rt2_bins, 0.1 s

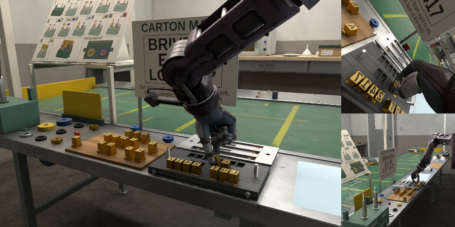R 419 -202 29, -9 -20 -98, 100 -3 -9, 5, tips 12 25 105, 13 50 105, 5 37 56, -8 35 50, -18 34 45. Base. Camera -53 -371 242, 84 48 -24, 49 -87 -1

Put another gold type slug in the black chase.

0 127 126 126 140 123 128 255 128 128 128 128 128 128 128 128 128 128 128 128 128 128 128 128 128 128
